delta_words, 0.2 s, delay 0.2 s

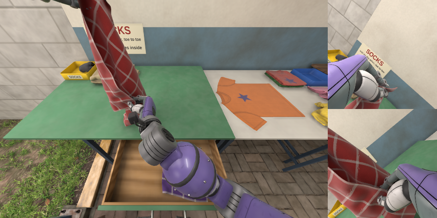R -128 295 295, -83 31 47, 49 0 87, 0, tips 16 47 121, 22 55 125, 4 54 124, -13 50 122. L -161 4 360, 69 33 64, 68 0 -74, 0, tips 15 -43 124, 22 -52 126, 4 -47 126, -13 -47 122. Base. Head 0 48. Camera 1285, 0 74 67, 100 0 0

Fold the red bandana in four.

R right 45 up 13 near 7 ccw 1t502519491i498485493m500494497r500500500 L right 0t506463478i496526486m502512492r501499500 E500499
